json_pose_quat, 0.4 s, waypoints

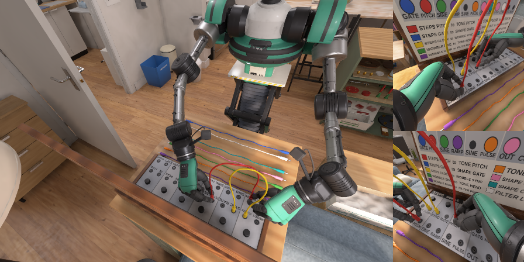R 678 38 90, -9 59 -80, 99 11 -3, 0, tips 13 37 124, 16 57 126, 7 45 66, -10 42 58, -22 41 53. L 633 158 88, -18 -61 -77, -97 23 5, 0, tips 13 -36 124, 16 -56 126, 7 -45 66, -10 -42 59, -21 -41 53. Base. Camera 877 145 635, -57 -37 -73, -46 88 -8
{"right": {"position": [0.678, 0.038, 0.090], "rotation": [0.243, -0.635, -0.706, -0.200], "gripper": 0.000, "thumb": [0.013, 0.037, 0.124], "index": [0.016, 0.057, 0.126], "middle": [0.007, 0.045, 0.066], "ring": [-0.010, 0.042, 0.058], "little": [-0.022, 0.041, 0.053]}, "left": {"position": [0.633, 0.158, 0.088], "rotation": [0.278, 0.590, -0.733, 0.193], "gripper": 0.000, "thumb": [0.013, -0.036, 0.124], "index": [0.016, -0.056, 0.126], "middle": [0.007, -0.045, 0.066], "ring": [-0.010, -0.042, 0.059], "little": [-0.021, -0.041, 0.053]}, "base": [0.000, 0.000, 0.000]}

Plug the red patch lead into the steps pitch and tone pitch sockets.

{"right": {"position": [0.678, 0.038, 0.087], "thumb": [0.014, 0.045, 0.122], "index": [0.017, 0.048, 0.123], "little": [-0.021, 0.041, 0.053]}, "left": {"position": [0.634, 0.158, 0.085], "rotation": [0.277, 0.590, -0.733, 0.193], "thumb": [0.016, -0.044, 0.122], "index": [0.017, -0.049, 0.123], "middle": [0.007, -0.045, 0.067], "ring": [-0.010, -0.042, 0.058]}}
